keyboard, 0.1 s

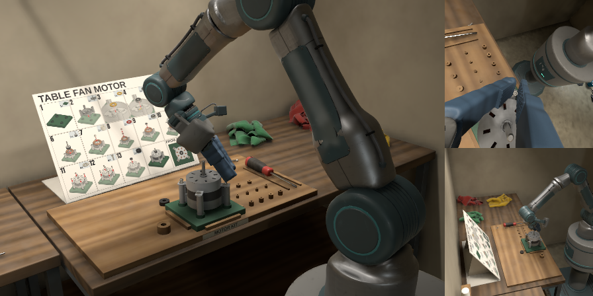R 4 460 1061, 57 80 -19, -16 -12 -98, 8. Base. Camera 579, -1 35 94, 100 2 0

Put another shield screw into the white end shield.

> f1 x2
